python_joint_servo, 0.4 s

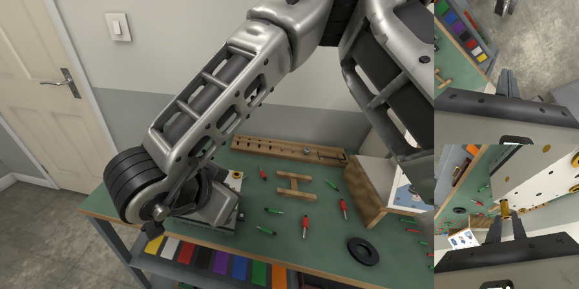R joints 123 7 -117 125 -80 98 -9, 328 -136 156, 31 -63 -71, 90 43 1, 22. L joints 132 66 -112 124 113 -95 67, 334 260 224, 0 0 -100, -19 98 0, 0. Torso joints 397. Base. Head -21 36. Camera 122 -31 445, 75 -28 -59, -35 -94 0
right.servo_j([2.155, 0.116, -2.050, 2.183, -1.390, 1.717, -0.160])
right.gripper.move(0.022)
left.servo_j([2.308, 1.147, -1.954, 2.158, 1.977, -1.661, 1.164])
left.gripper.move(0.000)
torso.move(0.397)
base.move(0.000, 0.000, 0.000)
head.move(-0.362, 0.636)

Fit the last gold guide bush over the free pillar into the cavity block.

right.servo_j([2.138, 0.109, -2.064, 2.183, -1.406, 1.706, -0.147])
right.gripper.move(0.012)
left.gripper.move(0.005)
